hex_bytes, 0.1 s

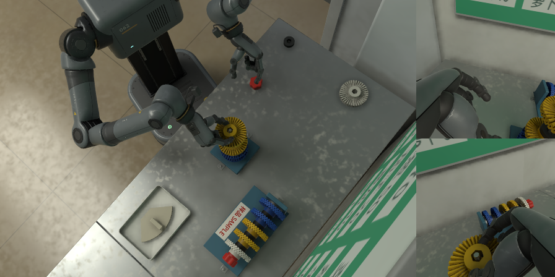R -100 1293 414, 68 71 20, 18 9 -98, 24, tips 18 17 124, 26 69 125, 6 45 63, -14 43 56. L -34 1270 592, -19 74 -64, -98 -9 19, 37, tips 17 -10 124, 27 -83 125, 6 -44 74, -13 -40 67. Base. Camera 1534, -12 95 29, 99 12 0

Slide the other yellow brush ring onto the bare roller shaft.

79580D873800800800EA38008008008008008008008008008008008008008008008008008009DF800800800800800800800800800800800800800800800
